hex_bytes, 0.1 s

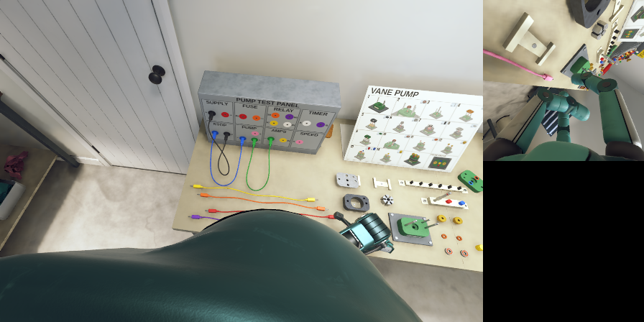R 442 774 161, 75 64 16, 63 -77 13, 34, tips 0 30 107, 20 12 152, -20 12 152. Base. Head 18 61. Camera 1688, 0 87 49, 100 0 0

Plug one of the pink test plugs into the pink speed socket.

7997E386F7FF7E3818C41800800800800800800800800800800800800800800
